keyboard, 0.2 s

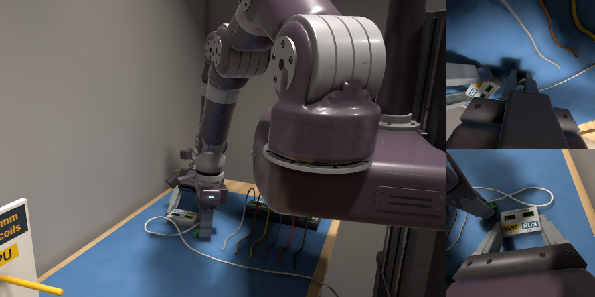R -87 474 958, -25 68 -69, -94 0 33, 74. L -34 475 878, -6 100 -2, 18 -1 -98, 19. Base. Camera 493, 1 29 96, 100 -2 0

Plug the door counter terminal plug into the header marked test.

R> x10 L> a1 r21 w1 i1 q1 l2 x19
